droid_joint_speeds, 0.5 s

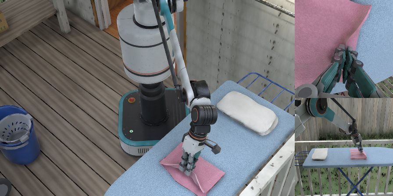R joints 77 63 118 -19 78 -30, 147 -860 924, -26 -27 -93, -65 -66 37, 3. Torso joints 150. Camera 84 -1707 2304, -4 66 -75, 100 -1 -7

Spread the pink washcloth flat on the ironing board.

[-0.08, -0.19, 0.00, 0.24, 0.16, 0.03, 1.00, 0.000]
